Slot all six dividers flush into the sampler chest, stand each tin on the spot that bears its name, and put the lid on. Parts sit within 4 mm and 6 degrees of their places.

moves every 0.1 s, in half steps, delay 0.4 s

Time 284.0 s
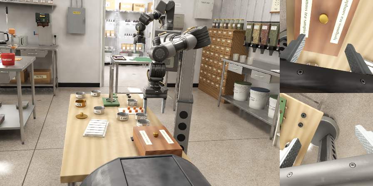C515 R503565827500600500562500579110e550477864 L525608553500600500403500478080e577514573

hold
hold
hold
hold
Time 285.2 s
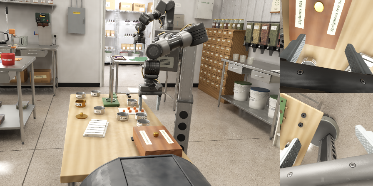C515 R503565827500600500562500579110e550477864 L520607558500600500403500478080e572511572

hold
hold
hold
hold
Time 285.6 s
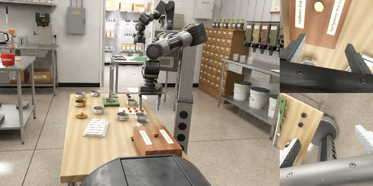C515 R503565827500600500562500579110e550477864 L520607558500600500403500478080e572511572

done
